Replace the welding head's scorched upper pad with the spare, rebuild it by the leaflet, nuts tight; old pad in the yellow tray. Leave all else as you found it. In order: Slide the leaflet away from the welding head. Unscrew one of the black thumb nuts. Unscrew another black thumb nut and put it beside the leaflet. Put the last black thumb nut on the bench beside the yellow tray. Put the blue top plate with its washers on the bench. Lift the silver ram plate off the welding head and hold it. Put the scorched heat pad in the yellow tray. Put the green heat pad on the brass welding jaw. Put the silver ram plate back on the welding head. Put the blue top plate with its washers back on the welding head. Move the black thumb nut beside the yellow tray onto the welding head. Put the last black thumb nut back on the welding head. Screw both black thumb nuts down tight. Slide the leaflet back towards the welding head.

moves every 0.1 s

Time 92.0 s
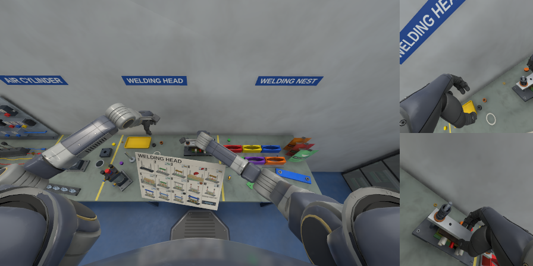C555 R502680356500600500500500600025t515527624i524567625m506567625r490540559l479539554e563626279 L439637352500600500499500400052t515487624i524420626m507420625r490460566l479461560e385590268 E500554

R501477499r500501498l500501498
R501476499e503495507
R501477499e503495508
R500478499i498489497m500490497r499501499l500501499e502496507
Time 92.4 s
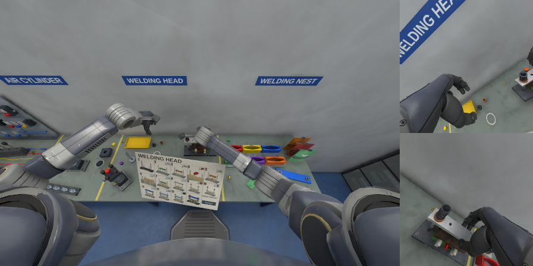C555 R501670356500600500500500600025t515527624i524567625m506567625r491541558l479540552e565624280 L439637352500600500499500400052t515487624i524420626m507420625r490460566l479461560e385590268 E500554

R501478499
R501477499
R501477499r500501499l500501499
R501475499
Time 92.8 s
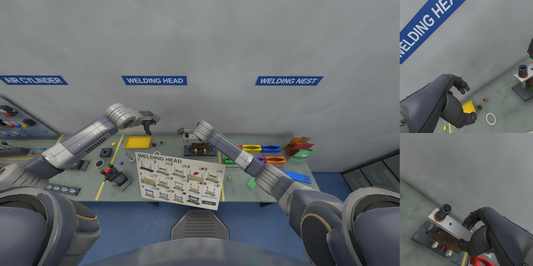C555 R502662356500600500500500600025t515527624i523567625m506567625r490542557l478541551e565623283 L439637352500600500499500400052t515487624i524420626m507420625r490460566l479461560e385590268 E500554

R503474499 L502500499
R510473498 L507502499
R519473498 L514504499
R529478498e516499496 L526507500
